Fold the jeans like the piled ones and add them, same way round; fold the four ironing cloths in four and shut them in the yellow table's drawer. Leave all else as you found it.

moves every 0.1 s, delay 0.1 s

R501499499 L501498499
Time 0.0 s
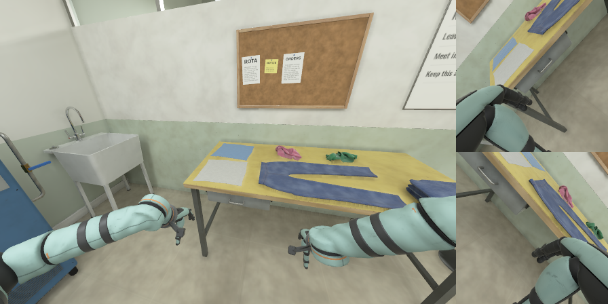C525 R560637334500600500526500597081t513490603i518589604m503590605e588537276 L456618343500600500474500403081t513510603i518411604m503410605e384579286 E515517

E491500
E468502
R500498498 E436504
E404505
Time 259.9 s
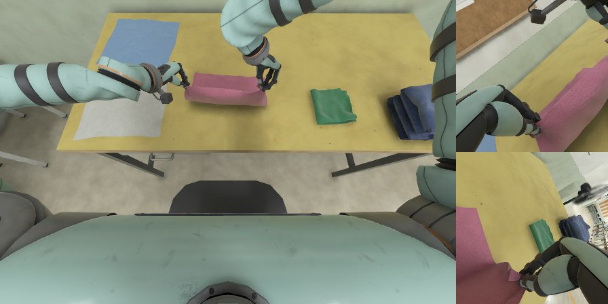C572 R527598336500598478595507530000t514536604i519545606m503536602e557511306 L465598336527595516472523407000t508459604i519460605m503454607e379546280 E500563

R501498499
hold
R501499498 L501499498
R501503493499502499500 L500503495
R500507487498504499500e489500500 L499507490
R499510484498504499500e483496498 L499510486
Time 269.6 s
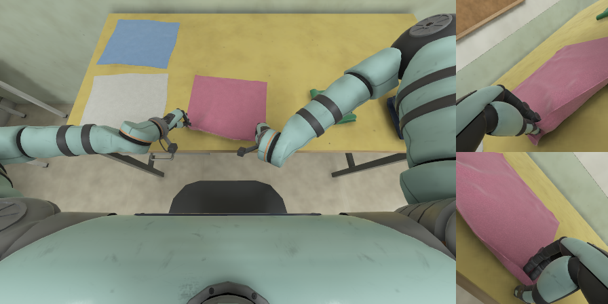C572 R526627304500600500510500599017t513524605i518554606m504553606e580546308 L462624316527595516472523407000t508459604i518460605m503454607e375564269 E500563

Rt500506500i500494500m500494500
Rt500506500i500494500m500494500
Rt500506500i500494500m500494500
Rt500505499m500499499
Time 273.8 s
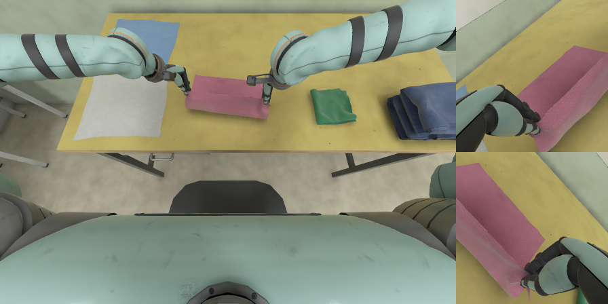C572 R529604328497597476510524597000t512538604i518543605m503541604e595526300 L464604336523595479472486405000t508458604i519460605m503454607e385539287 E500563

hold
hold
B504499500
B515498500
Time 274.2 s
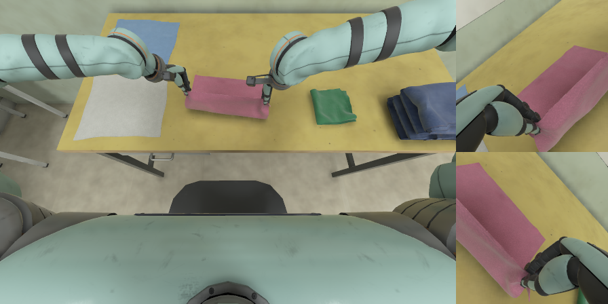C572 R529604328498597476510524597000t512538604i518543605m503541604e595526300 L465604336523595479472486405000t508458604i519460605m503454607e385539287 E500563

B527497500
B533496500
B529497500
B517498500
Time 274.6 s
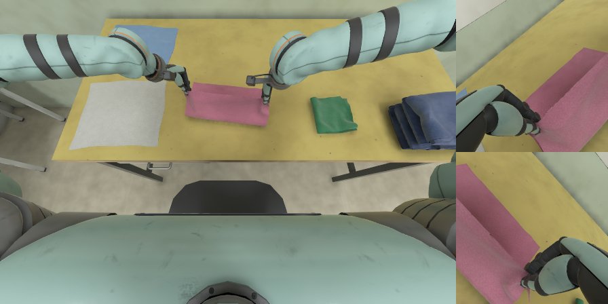C572 R529605329498597475510525596000t512538604i518543605m503541604e594526298 L464605336523595479472486405000t508458604i519460605m503454607e385540286 E500563

hold
hold
hold
hold
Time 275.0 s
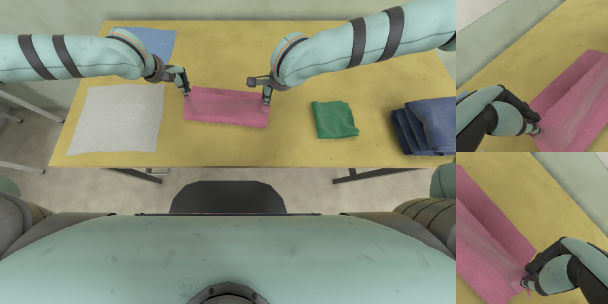C572 R529603327497597476510524597000t512538604i518543605m503541604e595526301 L464603335523595480472487405000t508458604i519460605m503454607e384539287 E500563

hold
hold
hold
hold
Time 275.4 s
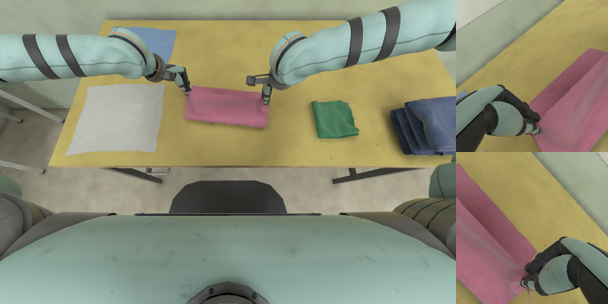C572 R529604328497597475510525596000t512538604i518543605m503541604e595526299 L464604336523595479472486405000t508458604i519460605m503454607e385539286 E500563

hold
hold
hold
R501503505496500500500 L501503505495500501500
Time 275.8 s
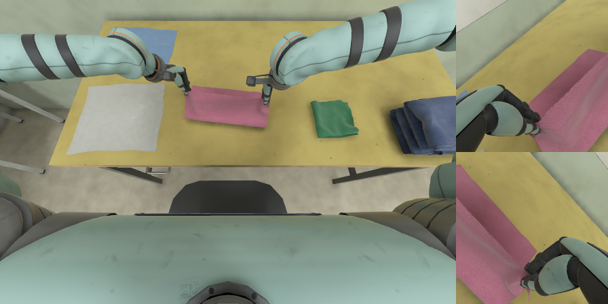C572 R529604328498597476510524597000t512538604i518543605m503541604e595526301 L464604336523595479472486405000t508458604i519460605m503454607e385539288 E500563

R501506509492500501500 L501506509491500501500
R501508511490500502500 L501508512489500501500
R502509513489500502500 L501510513487500502500
R502512515488501501500 L501512515486500502500
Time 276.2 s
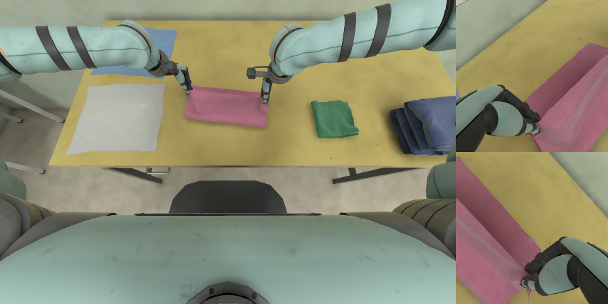C572 R529607332496593464509537593000t512538604i518543606m503541604e594528301 L465607340521591466472472408000t508458604i519460605m503454607e389540291 E500563

R502514517487501501500 L501513517486499502500
R502515518487500502500 L501515518486499502500
R503516518487500502500i497477487 L502516518486500501500
R503516517488500501500 L502516517488500501500
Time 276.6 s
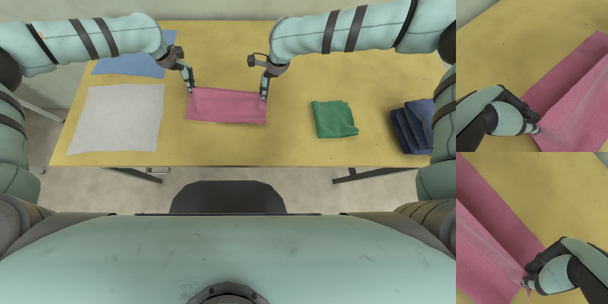C572 R529614339494583445509555583000t512539604i518543606m503541604e589535304 L465614347520582446473451417000t508458603i519460605m503454607e399545299 E500563

R503515515490500501500 L502515516490500502500
R502513513492500501500 L501513514491500502500
R502511511493500501500 L501511511493499501500
R501506506 L501506505497499501500
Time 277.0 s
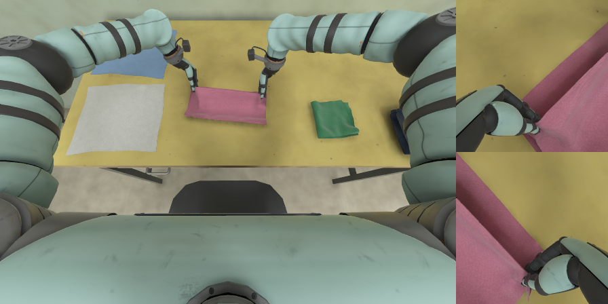C572 R530621346493573433508568573000t512539603i518543606m503540604e581544307 L466621354518572433474438426000t508458603i519460605m503454607e412552305 E500563

R500501500499500500500
hold
L499497499500500500500
hold
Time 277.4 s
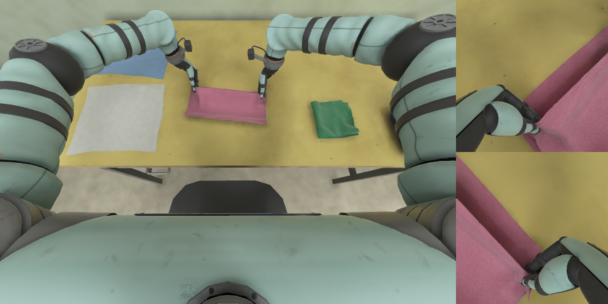C572 R530622347492572431507570571000t512539603i518543606m503540604e579546308 L466622355518571432474437427000t508458603i519460605m503454607e416554306 E500563

R501499500
hold
hold
R500498498502500500500 L500498498501500500500t509468481m502516491
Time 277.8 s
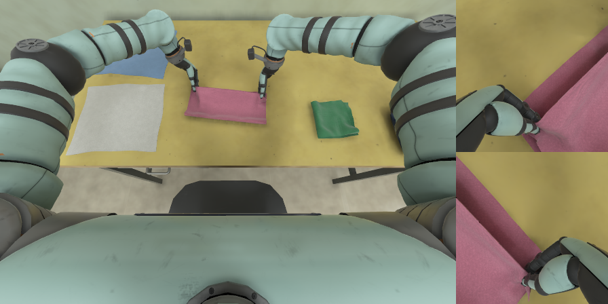C572 R530622347492572431507570571000t512539603i518543606m503540604e579546308 L466622355518571432474436427000t508458603i519460605m503454607e417554306 E500563

R501499499507501499500t504524486i498482490m501494496 L500499499507499501500t508473485i497518490m501512493
R502499500513501498500t502503497i499501499m501507500 L499500501513498503500t506494496i499500498m501499497
R502499500515501497500t501481501i500516501m500518501 L499499501515498504500t505519501i500481501m502485499
R501500500516501498500t501474501i500518500m500520501 L500499501516498503500t506526502i500477501m502485499
